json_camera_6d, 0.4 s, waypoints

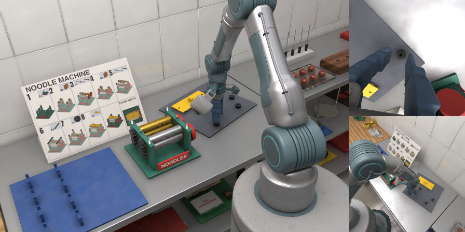R 169 10 1496, 5 82 57, -30 56 -77, 36. Base. Camera 928, -5 -82 -57
{"arm": {"position": [0.169, 0.010, 1.496], "rotation": [0.953, 0.130, -0.274, -0.299, 0.558, -0.774], "gripper": 0.036}, "base": [0.000, 0.000, 0.000]}

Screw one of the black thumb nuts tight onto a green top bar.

{"arm": {"position": [0.169, 0.037, 1.518], "rotation": [0.956, 0.124, -0.268, -0.290, 0.563, -0.774], "gripper": 0.036}, "base": [0.000, 0.000, 0.000]}
